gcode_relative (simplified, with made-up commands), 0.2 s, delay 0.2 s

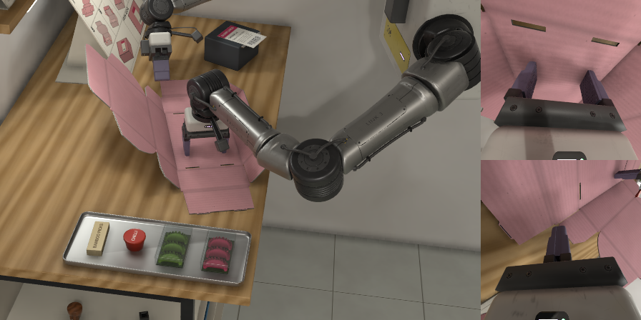R 641 -146 50, -7 67 -74, -8 74 67, 0. L 546 115 17, 1 -14 -99, 99 10 0, 76. Base. Camera 664 1615 1123, -11 -79 -60, -99 10 5

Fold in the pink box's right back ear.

T1 G91 G1 X24.0 Y3.9 Z-1.4
